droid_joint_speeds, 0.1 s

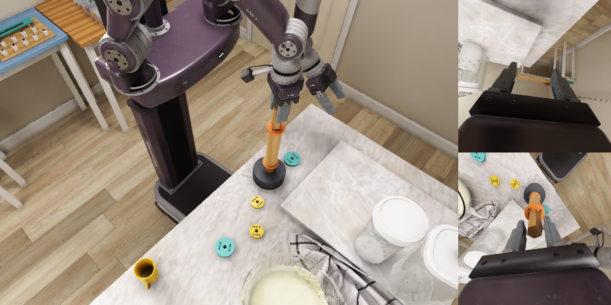R joints -24 20 19 95 0 46 -29, 428 -26 337, 0 0 -100, -80 60 0, 37. L joints 6 30 43 107 0 -45 0, 492 236 194, 70 8 -71, -11 99 0, 70. Torso joints 909. Base. Camera 696 -547 981, -37 43 -82, 78 63 -2

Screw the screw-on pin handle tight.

[0.00, 0.00, 0.01, -0.02, 0.00, 0.02, -2.04, 0.60, 0.00, 0.00, 0.00, 0.00, 0.00, 0.00, 0.00, 0.26, 0.000, 0.000, 0.000, 0.00]
